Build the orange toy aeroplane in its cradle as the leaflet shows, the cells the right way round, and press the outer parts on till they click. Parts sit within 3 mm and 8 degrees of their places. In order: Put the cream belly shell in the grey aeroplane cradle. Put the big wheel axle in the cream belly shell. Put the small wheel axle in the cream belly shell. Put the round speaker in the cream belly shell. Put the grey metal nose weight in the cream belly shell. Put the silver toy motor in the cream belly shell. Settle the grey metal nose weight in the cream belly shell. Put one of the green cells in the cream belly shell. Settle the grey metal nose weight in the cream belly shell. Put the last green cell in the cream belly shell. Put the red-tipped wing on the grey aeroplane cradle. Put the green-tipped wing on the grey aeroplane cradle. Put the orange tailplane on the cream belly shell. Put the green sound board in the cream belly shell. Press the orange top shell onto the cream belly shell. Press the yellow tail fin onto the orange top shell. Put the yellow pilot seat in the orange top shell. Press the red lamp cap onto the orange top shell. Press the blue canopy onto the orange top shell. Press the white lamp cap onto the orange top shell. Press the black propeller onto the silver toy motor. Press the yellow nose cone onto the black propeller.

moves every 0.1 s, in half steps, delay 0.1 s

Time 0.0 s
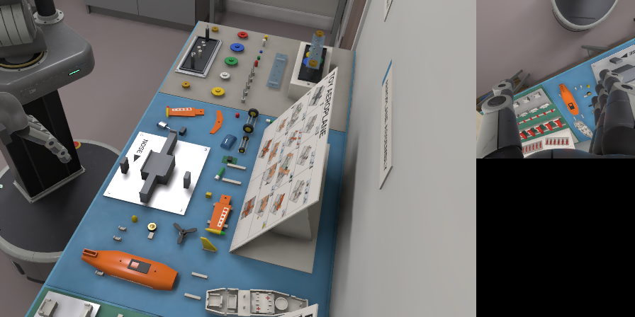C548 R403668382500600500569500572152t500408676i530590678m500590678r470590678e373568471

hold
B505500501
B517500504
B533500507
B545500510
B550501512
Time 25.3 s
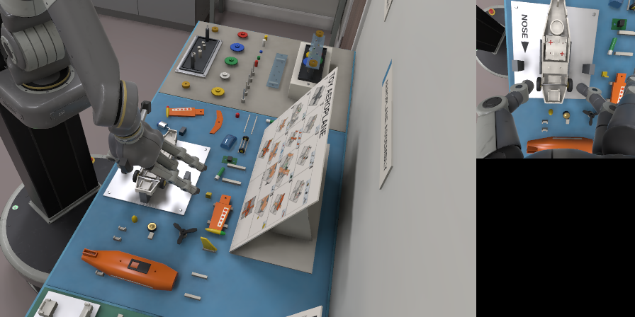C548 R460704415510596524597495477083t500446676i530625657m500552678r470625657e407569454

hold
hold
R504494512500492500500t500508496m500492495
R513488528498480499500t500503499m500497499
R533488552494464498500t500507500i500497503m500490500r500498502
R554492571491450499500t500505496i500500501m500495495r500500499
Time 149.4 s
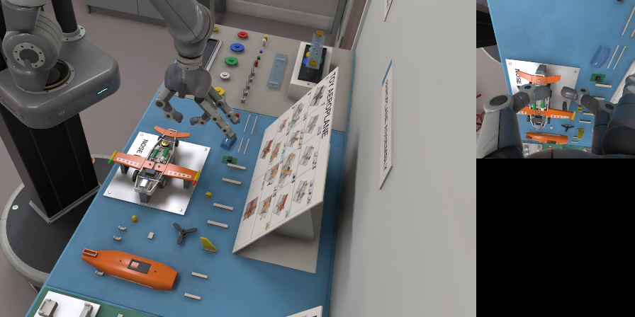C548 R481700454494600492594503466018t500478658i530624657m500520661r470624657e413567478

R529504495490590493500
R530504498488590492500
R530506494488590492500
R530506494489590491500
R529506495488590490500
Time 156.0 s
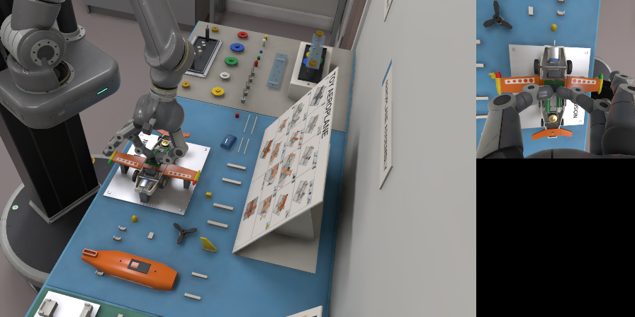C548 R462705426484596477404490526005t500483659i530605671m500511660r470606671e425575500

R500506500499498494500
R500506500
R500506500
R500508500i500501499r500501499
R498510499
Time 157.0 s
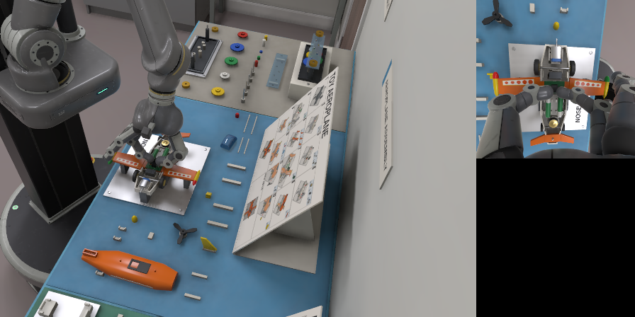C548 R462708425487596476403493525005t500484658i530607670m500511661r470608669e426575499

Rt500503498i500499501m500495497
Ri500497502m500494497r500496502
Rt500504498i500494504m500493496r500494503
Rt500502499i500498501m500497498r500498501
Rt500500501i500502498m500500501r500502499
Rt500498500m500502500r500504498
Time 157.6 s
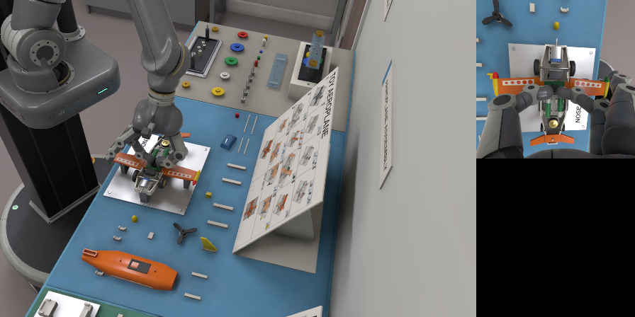C548 R462709425487596476403493525005t500483658i530603672m500511660r470603672e426575499

Rt500497500m500503500
Rt500496500m500504500
Ri500501500
Rt500496501m500502500
hold
Rt500497501
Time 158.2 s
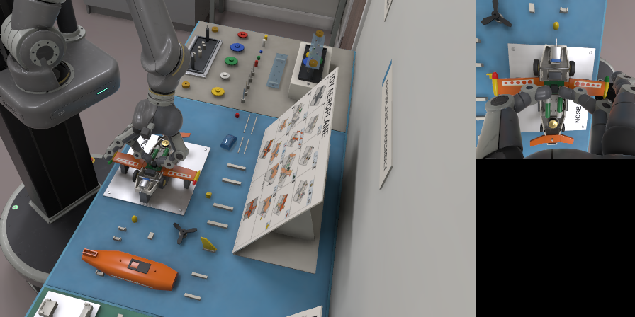C548 R461709425487596476403493525012t500480657i530607670m500515661r470606670e426575499

hold
R500498500
R500494500t500498501
R500484500t500500501i500502499m500502500r500503498
R502474501t500502500i500509494m500501500r500510493
R500464500t500503500i500513491r500514491
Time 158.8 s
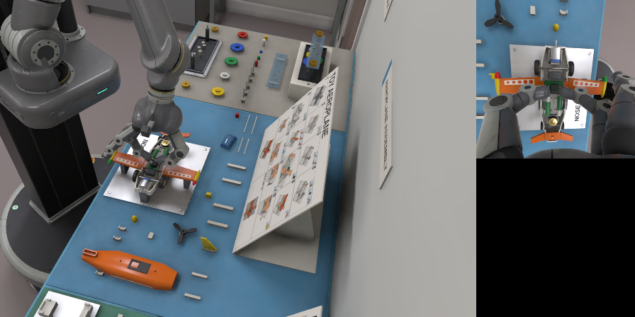C548 R462706425487596476403493525015t500478659i530608669m500516661r470607670e424575499

R500458500i500513490r500513491
R500456500i500509493r500509493
R500460500i500506495r500505496e466486494
R500470500
R498482499r500504497
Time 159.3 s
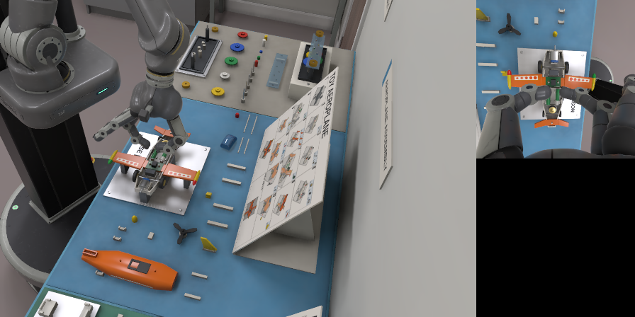C548 R462695425487596476403493525013t500481658i530623658m500517661r470622660e415571499

R500492500
Rr500501498
Rr500501499
hold
R500498500
hold
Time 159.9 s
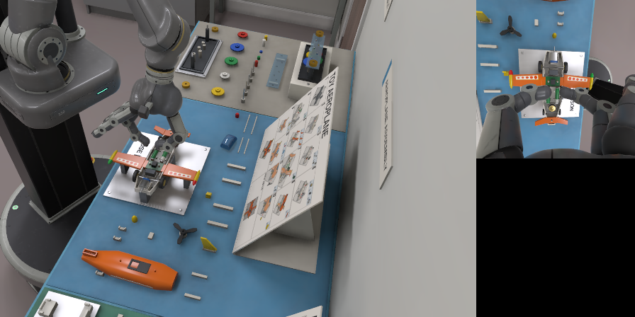C548 R462693425487596476403493525013t500481658i530624657m500517661r470625656e413570499

hold
Rt500498502i500499501m500503502r500498502
Rt500483514i500491507m500518513r500490508
Rt500458522i500479515m500545521r500478516
Rt500439517i500472518m500561516r500472518
Rt500444506i500474514m500555504r500474514
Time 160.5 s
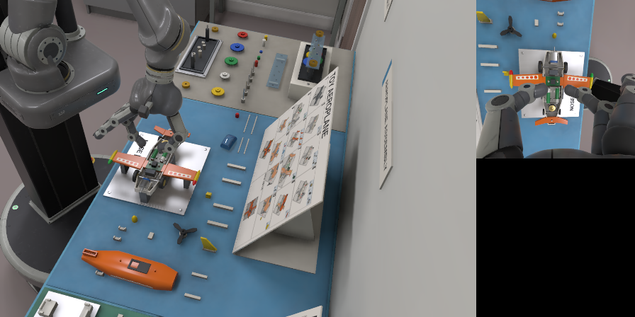C548 R462693425487596476403493525063t500458676i530612667m500545679r470612667e413570499

Rt500460497m500533497
Rt500479495m500516496
Ri500498501m500506499
hold
R500498493502494501500t500506499i500490500m500491500r500491500
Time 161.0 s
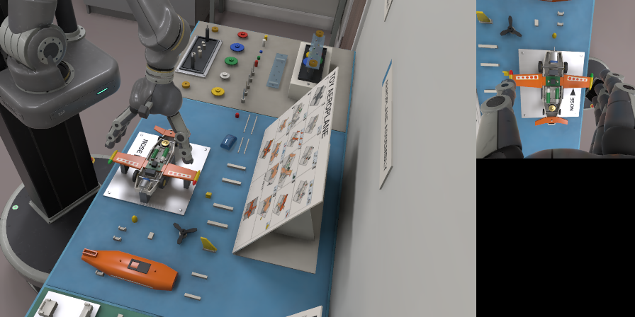C548 R462693425487596476403493525152t500409677i530591678m500590678r470591678e413570499

R498494482503488502500t500511499i500487500m500488500r500487500
R496492462506478502500t500511500i500488500m500489500r500488500e501492469
R494492439509466504500t500509500i500489500m500490500r500488500e516498465
R493496426511460505500t500508500i500488500m500489500r500488500e531504463
R494500425511458505500t500507500i500488500m500489500r500488500e537508465
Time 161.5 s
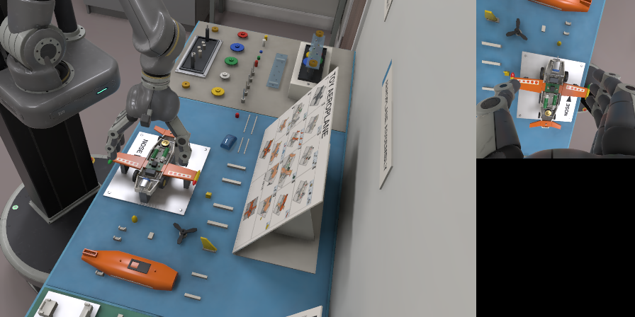C548 R461692417488597479401490507134t500420676i530576678m500577679r470576678e414569493

R493502426511454505500t500507499i500488500m500490499r500488500e540510464
R492502428512452503500t500507499i500488500m500489499r500488500e544514462
R493504426512450500500t500507500i500488500m500489500r500488500e546516459
R492508425512448500500t500508500i500488500m500488500r500488500e549520453
R492512425511448502500t500510500i500488500m500487500r500488500e550526449
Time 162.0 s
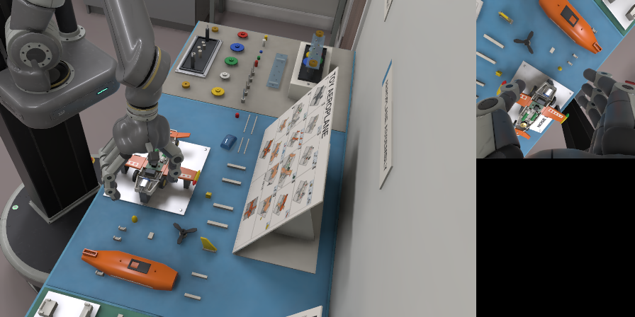C548 R459693395493599487410488458105t500431676i530556678m500559678r470556678e430574479

R493514424510448499500t500510500i500495500m500488500r500495500e551530445
R491516422510446499500t500511500i500495500m500495500r500495500e549534439
R490522420510444499500t500511500i500496500m500495500r500496500e549538432
R491532418509442497500t500511500e547546421
R492542421508446495500t500510500e537548417
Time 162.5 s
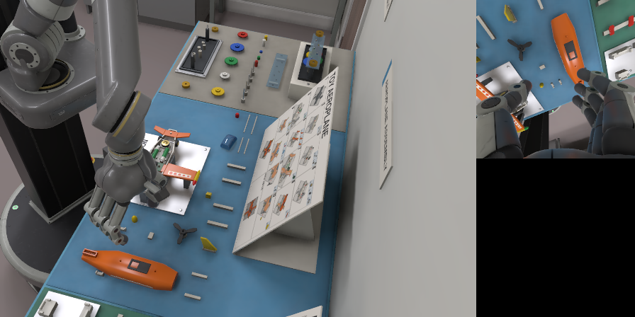C548 R457697376496600495439493421081t500443676i530547678m500547678r470547678e441582465

R492552435508456495500t500501500i500498500m500498500r500498500e523542422
R495552456505468496500t500501500i500499500m500499500r500499500
R498540477499482497500t500501500
R499526494498494499500t500505500i500498500m500498500r500498500
R500510500t500500499i500500499m500500501r500501500
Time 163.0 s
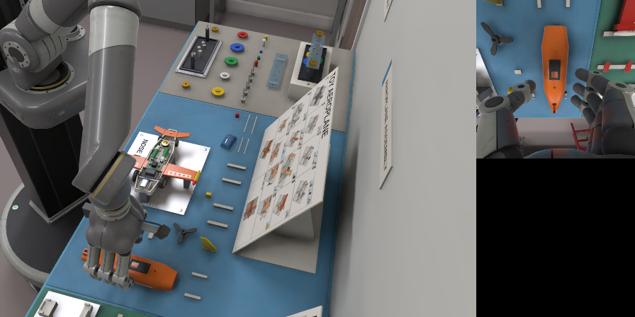C548 R455710360500600501471501404072t500450676i530544678m500544678r470544678e448593446

R500502500t500503500i500499500m500499500r500499500
Rt500501500i500501500m500501500r500501500
hold
R499504502500498500500
R499518504500496500500
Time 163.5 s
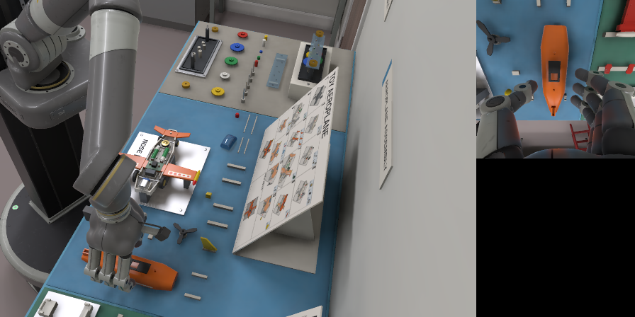C548 R455711360500600500471500404068t500453676i530544678m500544678r470544678e448593446

R499528504498496499500
R499530504
R499524502
R500518500
R501510498
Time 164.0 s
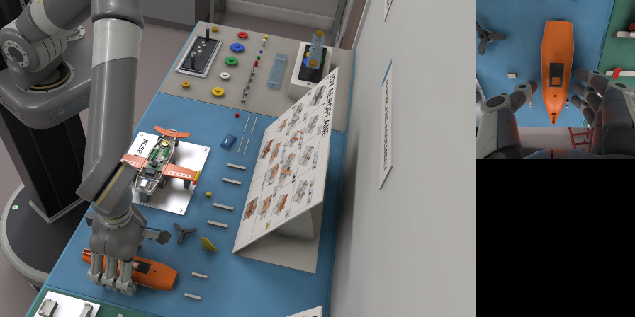C548 R455718361500600500474500403068t500453676i530544678m500544678r470544678e449595444

R500504500
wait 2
Rt500503500i500498500m500497500r500498500
Rt500505500i500495500m500495500r500495500
Rt500505500
Rt500505500i500495500m500495500r500495500
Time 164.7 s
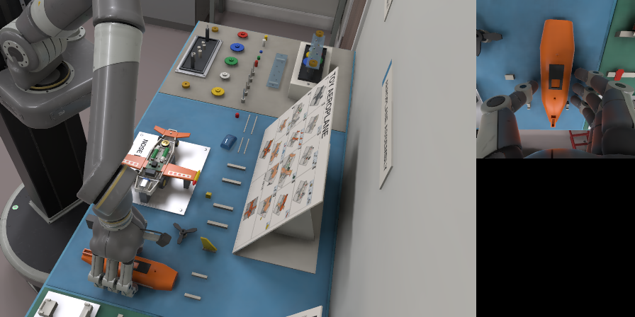C548 R455719361500600500474500403065t500455676i530543678m500543678r470543678e449595444

Rt500505500i500495500m500495500r500495500
Rt500505500i500495500m500495500r500495500
Rt500505500i500495500m500495500r500495500
Rt500501500i500495500m500495500r500495500
Rt500506498i500498499m500497499r500498499
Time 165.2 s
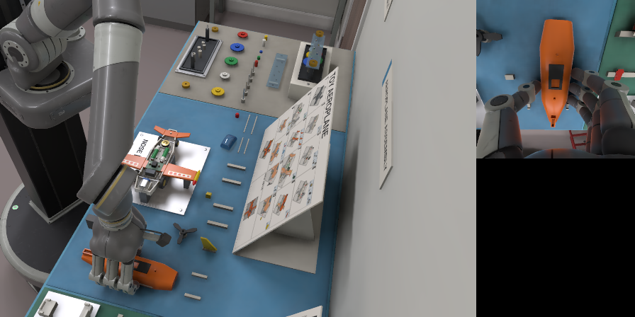C548 R455719361500600500474500403052t500460676i530535678m500535678r470535678e449595444

Rt500514497i500495499m500494499r500495499
Rt500522494i500492498m500492498r500492498
R500492500i500491498m500491498r500491498
R500480500t500520495i500489498m500489498r500489498
R501458506500508500500
R502436516500518500500
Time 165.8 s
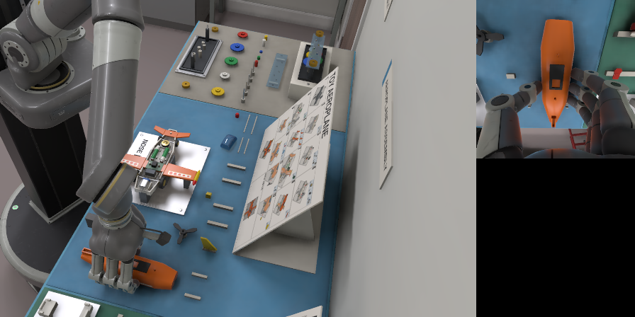C548 R455717361500600500474500404049t500463675i530535678m500535678r470535678e449594444

R503428543502534501500
R507432574502550501500e492466586
R511446589500558500500e489466593
R512464591502558501500e482470586
R509476589502558501500
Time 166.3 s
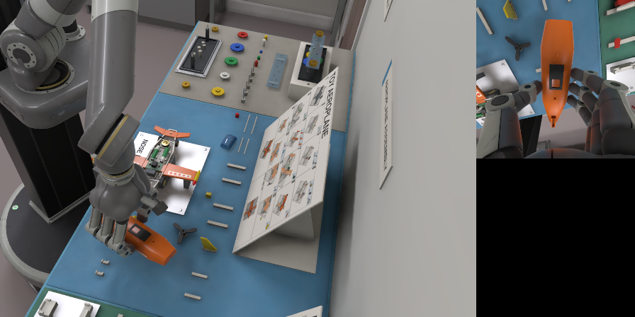C548 R457700376501600499441500419048t500463675i530535678m500535678r470535678e445585463

R510482588502558501500
R510486588502558501500
R509492589502560501500
R509496592502560501500
R512500599502560501500
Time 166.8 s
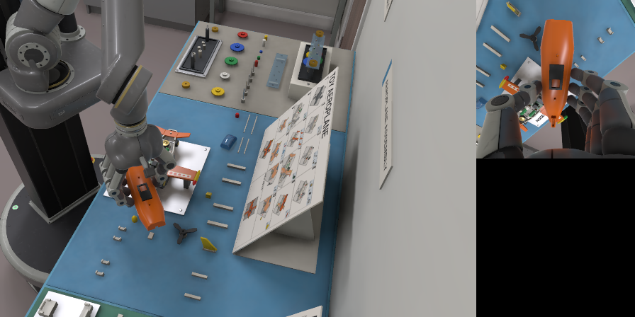C548 R459695400501600499407500464048t500463675i530535678m500535678r470535678e441582487

R512504603502560501500e509540614
R511510600502554501500
R510518588502544501500
R506522564502532501500
R504522538503518499500
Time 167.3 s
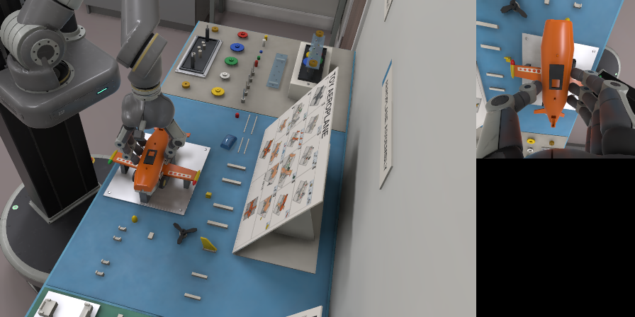C548 R462697426500600499401500515048t500463675i530535678m500535678r470535678e442592517

R502516518503508499500
R498508506
hold
hold
hold
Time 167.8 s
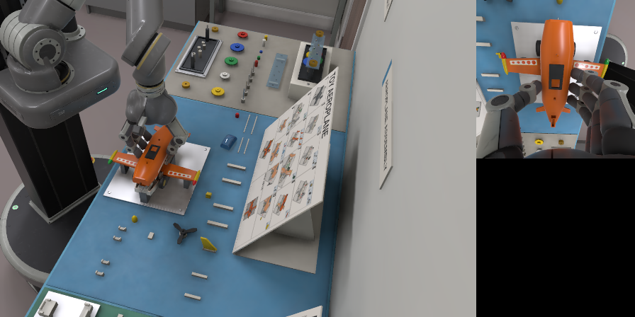C548 R463700432500600500403500524049t500462676i530535678m500535678r470535678e442596522

R501504498
R502506497501500498500
R502506497
R498506499
R499508502501498498500
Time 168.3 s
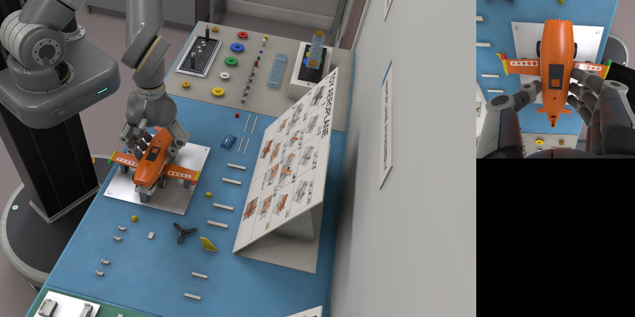C548 R463701431501600500403501524050t500462676i530535678m500535678r470535678e443596521

R500510500
R499510497500500500500
R500510500
R500510500
R500510500
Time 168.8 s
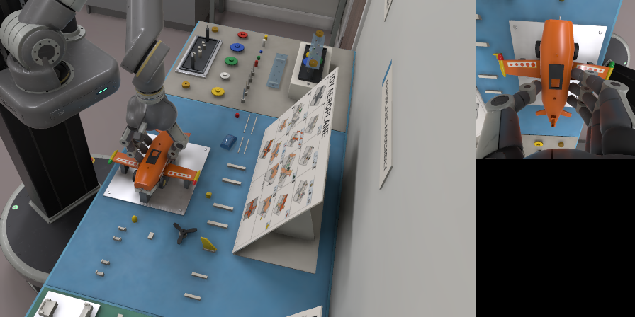C548 R463704432501600501403501523050t500462676i530535678m500535678r470535678e444596520

R500506500
hold
R500502500
hold
hold
R500506500t500529491i500484496m500484496r500484496
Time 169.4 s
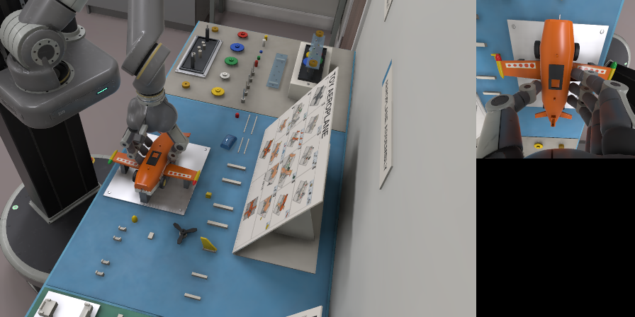C548 R463705432501600501403501523050t500462676i530535678m500535678r470535678e445597520

R500512500t500534488i500481495m500481495r500481495
R500516500t500535488m500480495r500480495
R500520500t500535487i500481495
R500522500m500481495r500481495
R500522500
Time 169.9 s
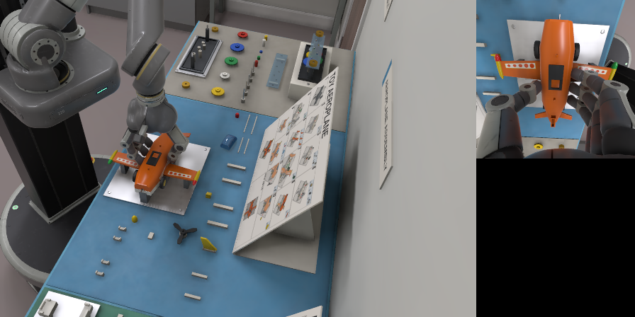C548 R463706432501600500403501523049t500463676i530535677m500535678r470535678e446597520

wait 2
R500516500
R500512500
R500506500
R500502500
R500502500
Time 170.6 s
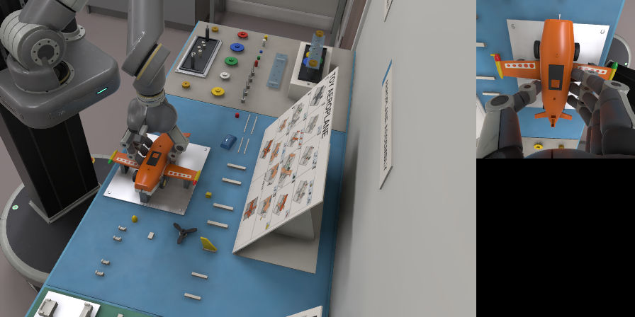C548 R463706432501600501403501523049t500463675i530535677m500535678r470535678e445597520

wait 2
Rt500518495i500490498m500490498r500490498
Rt500499500i500499500m500499500r500499500
R500502500t500498500i500501500m500501500r500501500
Rt500498500i500503500m500503500r500503500
Rt500498500i500504500m500504500r500504500
Rt500494500i500508500m500508500r500508500
Rt500493500i500509500
Rt500495500i500509501
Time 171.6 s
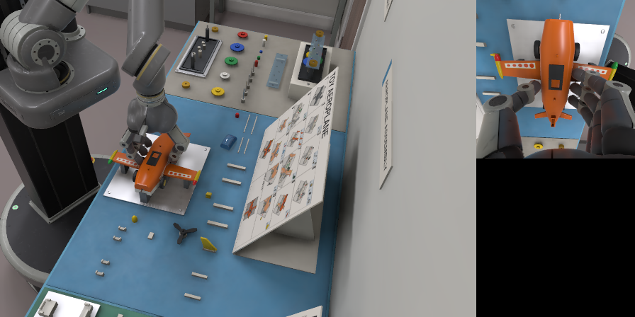C548 R463706432501600501403501523060t500457676i530540677m500541678r470541678e445597520

Ri500507501m500502500r500502500
Ri500506501
Ri500505501
hold
R498498499
R498494499i500503501
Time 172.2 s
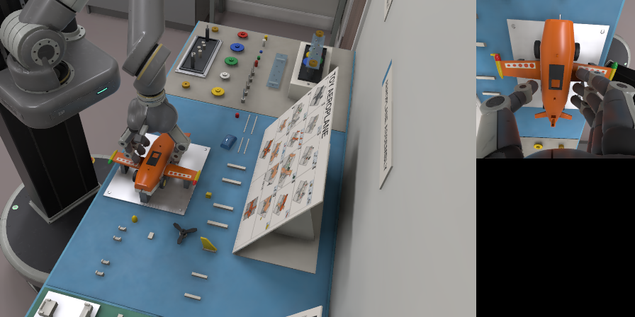C548 R463706432501600501403501523067t500454675i530546678m500544678r470544678e445597520

R500486500i500500501
R500474500i500497500
R500464500i500496499
R500456500
R500456500
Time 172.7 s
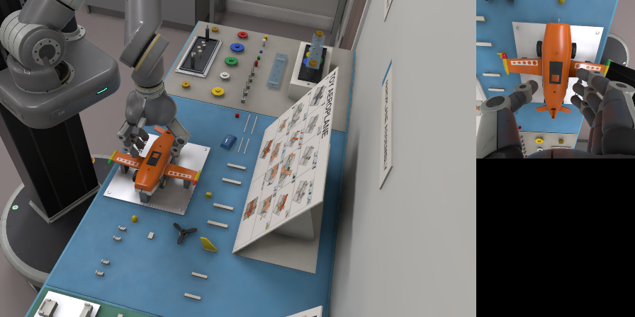C548 R463699432502600501403501523067t500454675i530545678m500544678r470544678e442595521

R500460500i500499500
R500470500
R500482500
R500492500
hold
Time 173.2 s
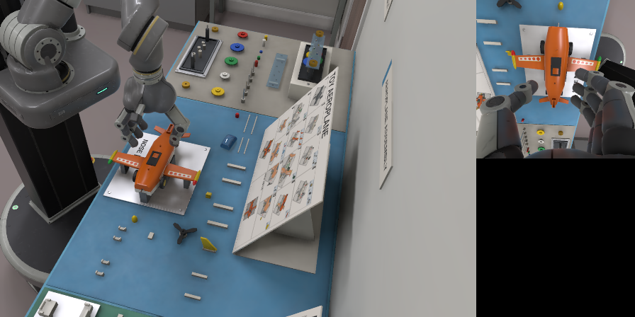C548 R463690432501600501403501523067t500454675i530544678m500544678r470544678e438592522

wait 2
Rt500498501i500504501m500503501r500505501
Rt500486504i500521502m500514503r500519502
Rt500470504i500546499m500530503r500554495
Rt500459500i500565486m500536500r500564486
Rt500469498i500558479m500534497r500552484
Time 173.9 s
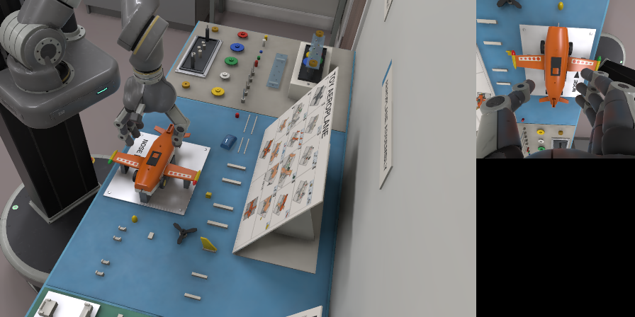C548 R463690432501600501403501523091t500442679i530564681m500557681r470564680e438592522

Rt500481497i500531485r500528486
Rt500490498i500516489r500514491
Rt500493498i500508493r500511491
hold
R501498498500498500500t500506499m500492500
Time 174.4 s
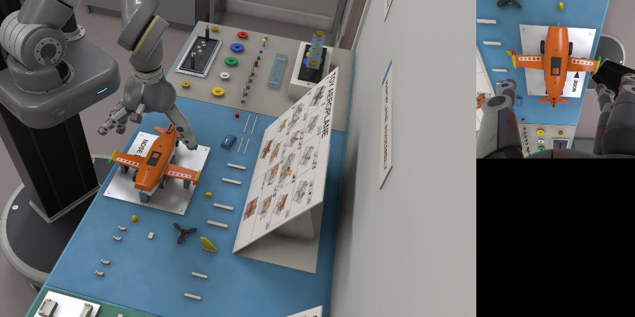C548 R463690432501600501403501523152t500409677i530621660m500590678r470620661e438592522

R503496495500496500500t500511500m500488500
R508496488500492500500t500511499
R511494479500486500500t500509499m500490499
R517494470499480502500t500507499m500490499e501482465
R524496463497476501500t500507500m500489500
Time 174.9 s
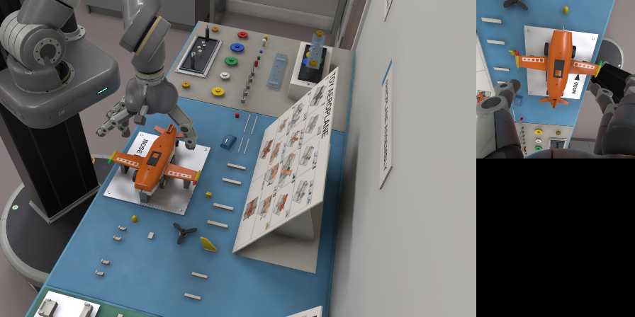C548 R465689429501600501401501517134t500420676i530624657m500577678r470625657e438590519

R530498455498470499500t500507500m500488500
R531500449498464499500t500507500m500488500
R533502445497460501500t500507500m500488500
R535502446496458499500t500507500m500488500
R534504448496456499500t500508499m500488500
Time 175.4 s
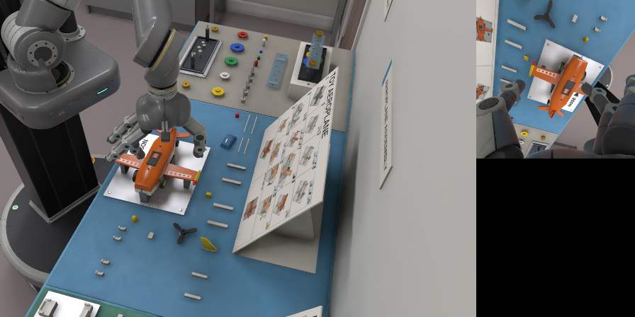C548 R474689415500600500402500481104t500431676i530625657m500558678r470625657e442585500

R531506449497456501500t500509500m500488497
R531508449497458501500t500509499m500488491
R531510449497458501500t500510500m500487485
R530512450497456501500t500510500m500488485
R530516450497456501500t500510500m500489490
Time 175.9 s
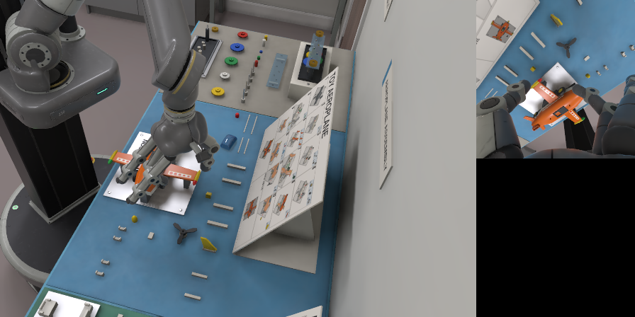C548 R482691402499600498416498446076t500441676i530625657m500540670r470625657e446586488

R530518450497458501500t500511496m500490496
R530520450497458501500t500512490m500490499
R530524450497458501500t500512486m500488500
R529528452497460501500t500512485m500495500
R527534455497462501500t500510490m500495500
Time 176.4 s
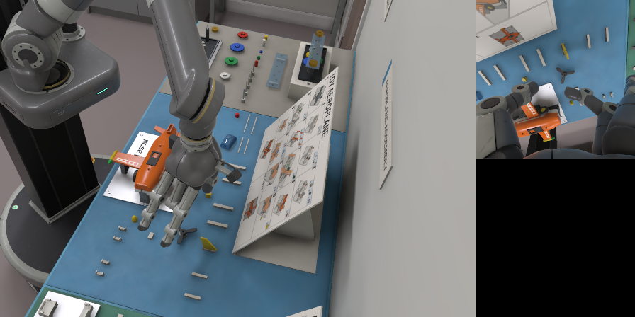C548 R490697388498600496445496416042t500458668i530625657m500524660r470625657e452590474

R522538459497466501500t500508495
R517540466497472501500t500506499
R514540475497478501500t500505501
R507536486497484501500t500507501
R504530491498490499500t500506500
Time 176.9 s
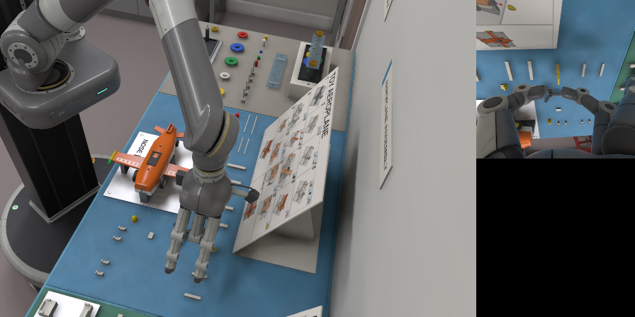C548 R496708377498600494475493403025t500471658i530625657m500519660r470625657e458598462

R501524496500496500500t500506500
R501516498t500505500
R501508498t500501499i500500501m500497499r500499501
R500502500498500499500t500503497i500495504m500492496r500495505
Rt500501499i500499501m500498499r500500501
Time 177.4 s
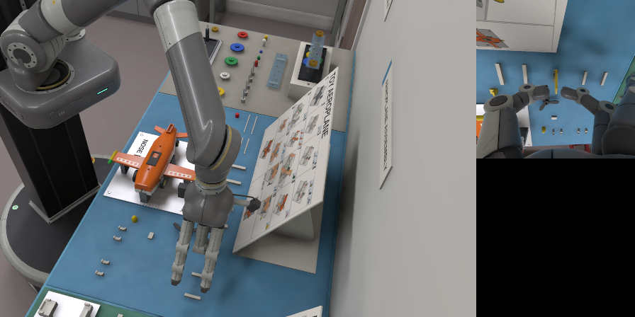C548 R497713376498600493478493403017t500477658i530625656m500518660r470624657e460600461

Rt500502500i500500499m500502501r500501499
Ri500503497
R499508497t500501501
R501522496500502500500r500503497
R501530496i500503497r500504496e515520495
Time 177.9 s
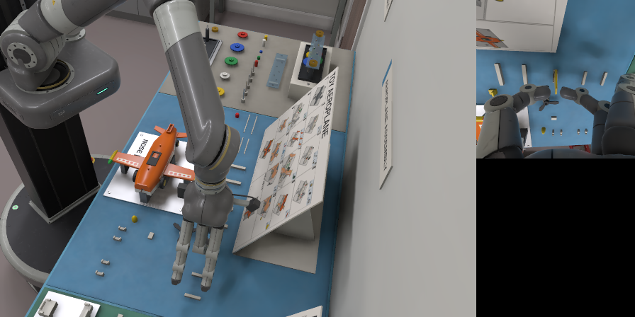C548 R497714376498600493478493403016t500479658i530618662m500518660r470622660e460601460

R499528497500502500500i500503497
R500522500i500503497
R498516499
R499510497
R500504500
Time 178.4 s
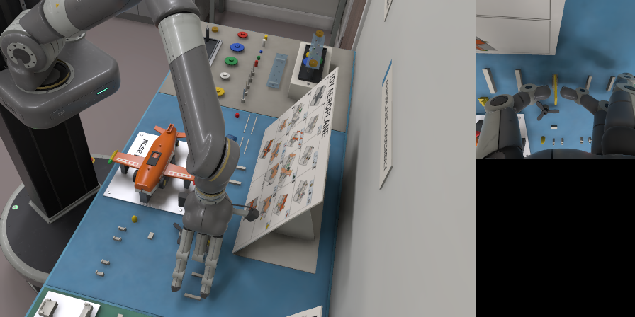C548 R497720375498600493477493403016t500479658i530616665m500518660r470622660e463604459

Ri500506495
hold
hold
Rt500505500i500508493m500495500r500503497
hold
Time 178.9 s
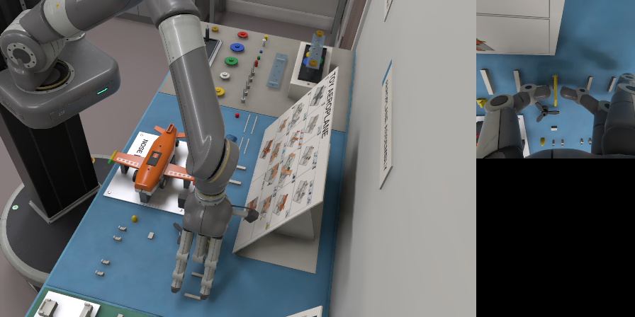C548 R497721375498600493477493403016t500479658i530618663m500518660r470622660e463604459

Rt500505500i500506495m500495500
Rt500504500m500495500
Rt500504500m500495500
Rm500495500
Rt500504500m500495500
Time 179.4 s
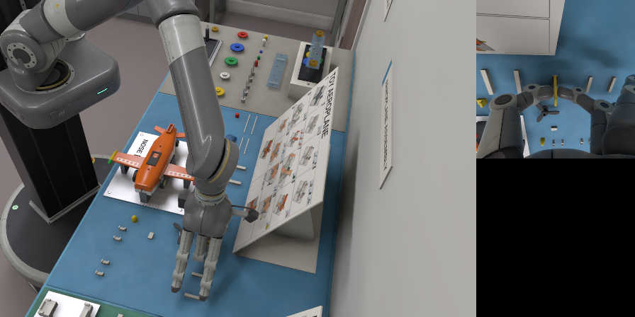C548 R497721375498600493477493403002t500486658i530625657m500511660r470621660e463604459

Rt500503497i500499501m500494496r500502498
Rt500507495i500495504m500488492r500499501
Rt500510492i500492507m500482487r500495504
R500494500i500492506m500483489r500493506
R500484500t500510494i500492506r500492506
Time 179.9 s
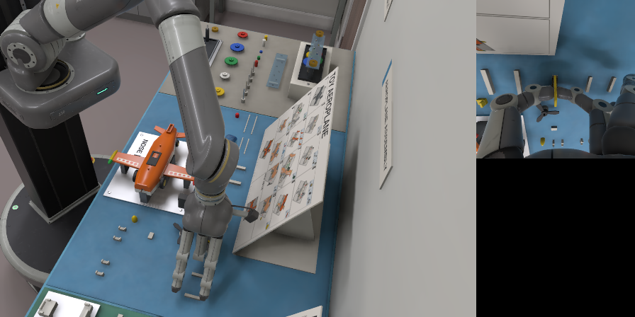C548 R497721375498600493477493403000t500487657i530621661m500509659r470619662e463604459

R498466503500504500500i500492506m500483490r500493505
R493446507500510500500i500492505r500495504
R478436526501522498500i500492505
R459434552503536499500i500492505
R445444577503548499500i500492505
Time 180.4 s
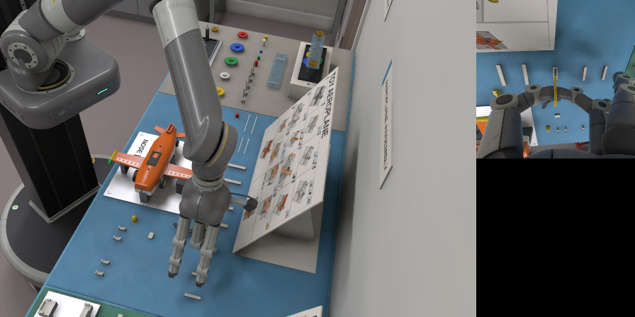C548 R495710378498600493468493406000t500487657i530608669m500509659r470608670e458598464

R441458590502556501500i500492504r500499500e465458587
R442472596502558501500e467468591
R447480596503560502500r500498501e466476588
R452484595503562502500i500496502r500494503e468486586
R457488596503560502500e464490584
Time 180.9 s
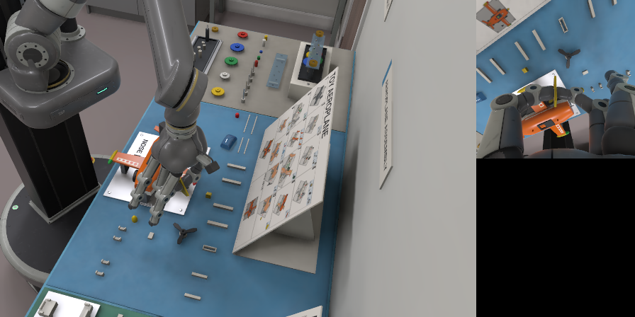C548 R478698404497600496421495439000t500487657i530598675m500509659r470607671e445585492

R460492598502558504500e461492582
R466496600502558504500r500495503
R472498601502558504500i500499500r500495502
R478500607502556504500
R484502609501554506500
